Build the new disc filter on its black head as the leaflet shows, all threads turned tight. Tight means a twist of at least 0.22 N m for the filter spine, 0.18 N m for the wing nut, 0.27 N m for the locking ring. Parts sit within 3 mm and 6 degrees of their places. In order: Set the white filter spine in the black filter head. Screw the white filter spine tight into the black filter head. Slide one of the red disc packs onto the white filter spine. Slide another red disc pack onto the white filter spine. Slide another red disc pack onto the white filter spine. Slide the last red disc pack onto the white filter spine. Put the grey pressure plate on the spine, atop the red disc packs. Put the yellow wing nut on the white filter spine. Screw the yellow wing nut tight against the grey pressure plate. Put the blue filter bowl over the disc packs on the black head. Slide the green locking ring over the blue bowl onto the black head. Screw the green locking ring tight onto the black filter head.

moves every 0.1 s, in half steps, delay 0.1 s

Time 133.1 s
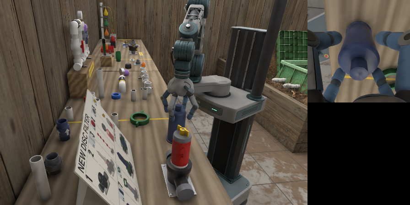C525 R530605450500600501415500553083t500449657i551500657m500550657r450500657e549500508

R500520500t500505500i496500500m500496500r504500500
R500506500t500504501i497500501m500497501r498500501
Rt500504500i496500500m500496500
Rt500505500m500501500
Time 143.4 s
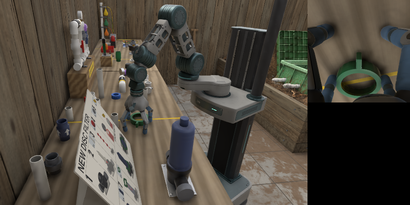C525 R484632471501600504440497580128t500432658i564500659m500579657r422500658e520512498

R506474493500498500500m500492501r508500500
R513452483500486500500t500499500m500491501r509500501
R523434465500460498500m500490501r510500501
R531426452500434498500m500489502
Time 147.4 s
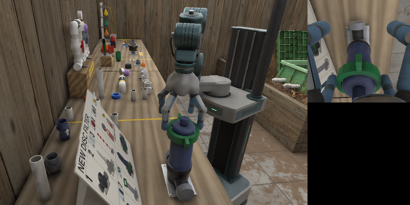C525 R525585406500600499576500435132t500426657i574500657m500577657r423500657e541513477

R497582503470500496500m500465499r535500499
R499590504464500497500r536500499
R501592504470500496500m500464499
R501586502482500497500r537500499
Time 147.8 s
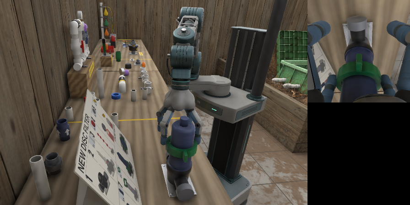C525 R525603406501598480576486437132t500426657i574500657m500577657r423500657e539513484

R500570498m500463499
R500548500m500463498r538500498
R500534500498500500500m500462498
R500526500r539500498
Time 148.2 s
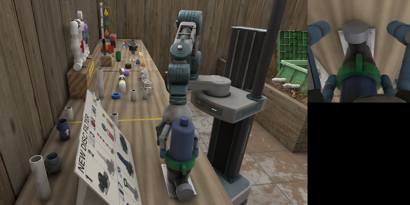C525 R525616406502597475576482438132t500426657i574500657m500577657r423500657e538516483

R500516500m500461498
Rr540500498
Rm500460498
Rm500459498
Rr541500498
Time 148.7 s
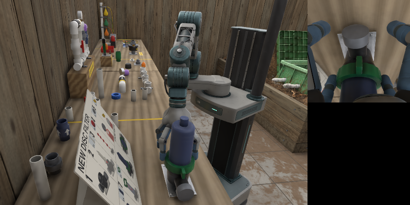C525 R525618406502596473576481438132t500426657i574500657m500577657r424500657e537517483

R507504498502512500500m500458498
R517504498502528500500r542500498
R531504493502550500500
R544504491502570499500m500457497r543500497e541498484
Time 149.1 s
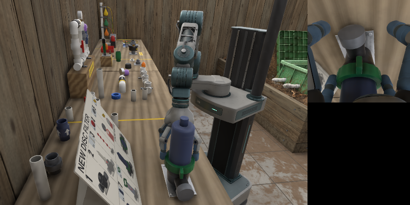C525 R527618406499596473567481429132t500426657i574500657m500577657r424500657e539516483

R550504482502584499500e548508475
R550504474502590499500m500456497r544500497e550510459
R546504466502588499500
R539504462500582498500
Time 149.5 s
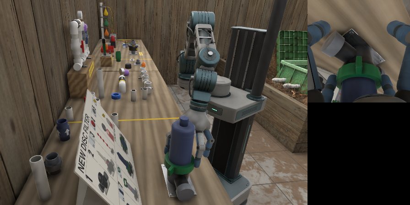C525 R536618403484596479515481403132t500426657i574500657m500577657r423500657e548516479

R530504464500568498500m500456497r545500497
R520504470500550498500t500499500i502500500m500456498r544500498
R511504480500530498500t500489500i511500500m500466503r535500503
R507504489500514498500i511500500m500467504r534500504
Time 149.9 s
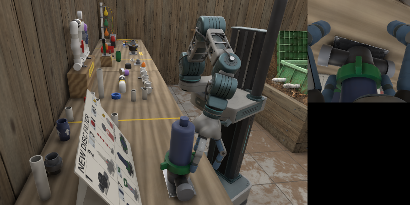C525 R541618397476596488471481406132t500426657i575500657m500576657r423500657e555520468

Rm500469505r533500505
R500504498m500471504r533500504
R509502498504502493500m500473503r532500503
R521500497506508483500m500475502r530500503
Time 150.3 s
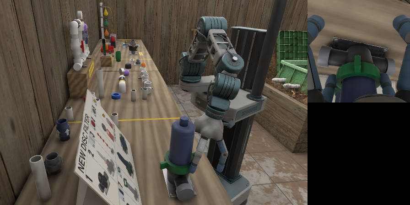C525 R542618397476596488467480408141t500415657i585500657m500575661r421500660e556520466

R533498492511514474500m500477502r529500503
R541492484513520466500m500481501r527500502
R547488471512520468500m500490500r520500501
R551490461508514477500m500518497r504500499
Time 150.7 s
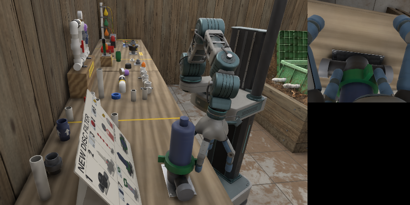C525 R549616394492600497453493412122t500415657i585500657m500557662r443500663e554522463

R555494448505506487500m500526496r477500497
R551496430501502494500m500525496r471500496
R532500415m500515497r474500496e521544433
R507502409
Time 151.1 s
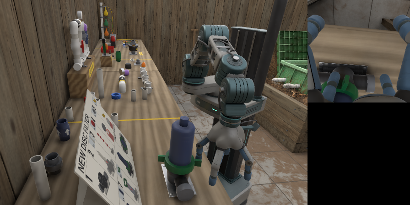C525 R559615382500600500449500414146t500415657i585500657m500580659r425500660e555526453

R477500414m500503499r493500498
R452500422
R430500443r498500499
R414500466
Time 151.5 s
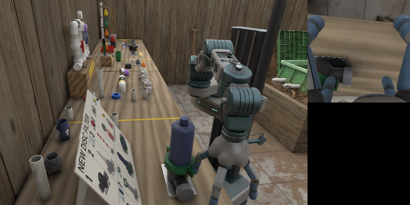C525 R554615366500600501448501414151t500415657i585500657m500585658r415500658e557537438

R411500492
R422500513
R446500517
R475500510
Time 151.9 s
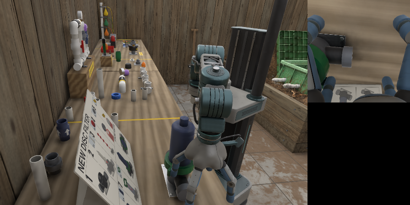C525 R537616365500600500448500414151t500415657i585500657m500585658r415500658e550541435

Rr498500499
hold
Rr499500500
R507496498r500500501
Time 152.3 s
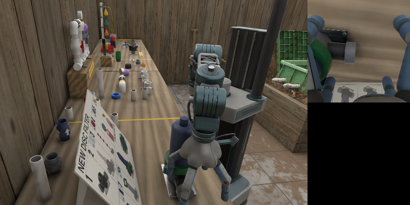C525 R535616365500600500449500414151t500415657i585500657m500585658r415500657e548541436

R533488486
R561476478
R585470489r501500500e541490494
R592470513
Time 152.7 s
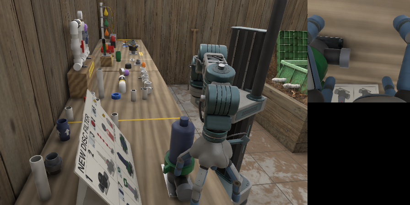C525 R544612362500600500449500414151t500415657i585500657m500585658r414500658e552541434

R582478544
R568486567
R541494589
R512498600
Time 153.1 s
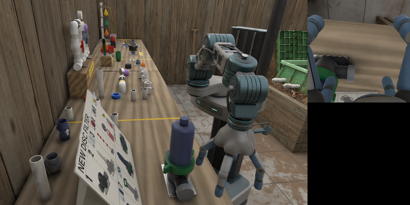C525 R560609372499600499449499414151t500415657i585500657m500585658r415500658e558532442

R477500597
R456502584
R452510558
R463518530
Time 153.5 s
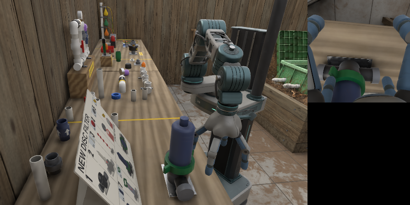C525 R555609391500600499448499414151t500415657i585500657m500585658r415500658e554522459

R486532507
R507538489
R533528467
R548510442e526532453
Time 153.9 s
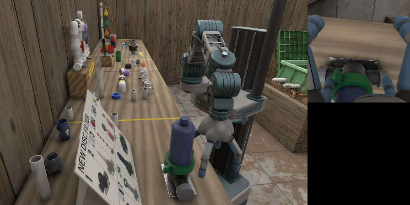C525 R553615392500600500449500414151t500415657i585500657m500585658r415500658e552523460

R542502416
R516500403
R482500400
R452500413r502500500
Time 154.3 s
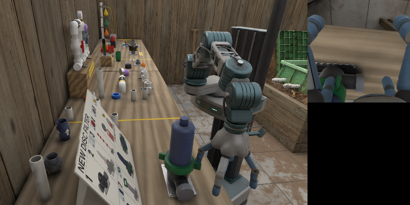C525 R559616374500600501448501414151t500415657i585500657m500585658r414500657e557531446

R423500437
R406500464
R404500494
R427496512r499500500
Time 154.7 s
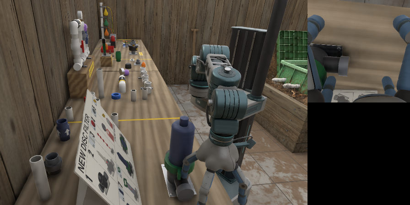C525 R544616363500600501449501414151t500415657i585500657m500585658r417500658e553541434

R485486502
R545476485r498500500
R586470487r498500500e542490496
R594470512
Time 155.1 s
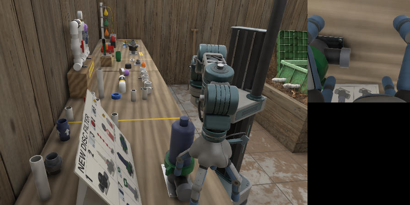C525 R544612362500600500449500414151t500415657i585500657m500585658r416500658e551541434

R581476546
R567486569
R541494589
R514498599
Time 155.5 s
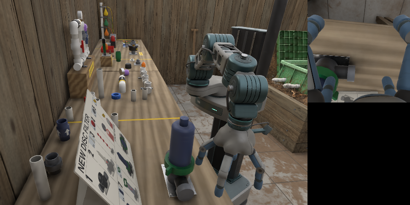C525 R560608372499600499449499414151t500415657i585500657m500585658r415500658e558533442

R479500598
R455502586
R452510558
R463520530
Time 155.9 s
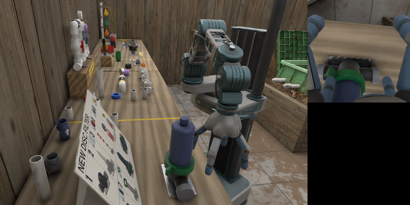C525 R555609391500600499448499414151t500415657i585500657m500585658r415500658e554522459

R486534507
R507538489
R533526467
R548510440r502500500e527532451
